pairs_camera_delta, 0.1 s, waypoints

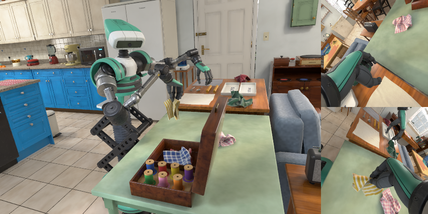R 78 -48 1311, 9 94 32, 64 -30 71, 0, tips 15 36 125, 21 49 125, 4 48 126, -12 47 122, -28 49 109. L 292 -167 1532, 7 94 32, -63 -21 75, 48, tips 15 -16 124, 21 -78 125, 4 -78 125, -12 -79 122, -27 -81 109. Base. Camera 564, -9 -94 -32

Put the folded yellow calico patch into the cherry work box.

R: position x=-39 y=+24 z=-60 rotation rx=+1.3 ry=+13.5 rz=+4.8 grip=+1 thumb thumb_x=+2 thumb_y=+15 thumb_z=-5 index index_x=-1 index_y=-6 index_z=-2 middle middle_x=+0 middle_y=-3 middle_z=-2 ring ring_x=+0 ring_y=+1 ring_z=+0 little little_x=+0 little_y=+0 little_z=+0 | L: position x=+0 y=+0 z=+1 grip=+1 thumb thumb_x=+0 thumb_y=+0 thumb_z=+0 index index_x=+0 index_y=+0 index_z=+0 middle middle_x=+0 middle_y=+0 middle_z=+0 ring ring_x=+0 ring_y=+0 ring_z=+0 little little_x=+0 little_y=+1 little_z=+0 | base forward=+0 left=+0 turn_left=+0.0
